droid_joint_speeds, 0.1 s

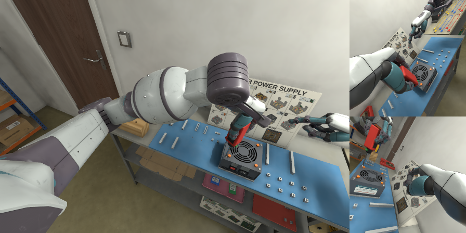R joints 69 74 -69 97 143 -40 -75, 661 -338 1045, 22 42 -88, 43 77 47, 0, tips 44 96 117, 40 136 150, 7 50 80. L joints 70 27 -56 131 47 -97 47, 510 -65 1129, -1 -1 -100, -82 57 0, 36, tips 21 -30 153, 30 -86 154, 6 -86 154. Torso joints 541. Base. Head 20 46. Camera 139 28 1521, 66 24 -72, 34 -94 0

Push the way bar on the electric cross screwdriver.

[0.01, -0.01, 0.00, -0.02, -0.01, -0.01, 0.01, 1.00, 0.000, 0.000, 0.000, 0.000, 0.000, 0.000, 0.000, 0.000, 0.000, -0.01, 0.00, -0.01, -0.01, -0.02, 0.02, -0.01, 0.82, 0.000, 0.000, 0.000, 0.000, 0.000, 0.000, 0.000, 0.000, 0.000, -0.002, 0.000, 0.000, 0.00, 0.00, 0.00]
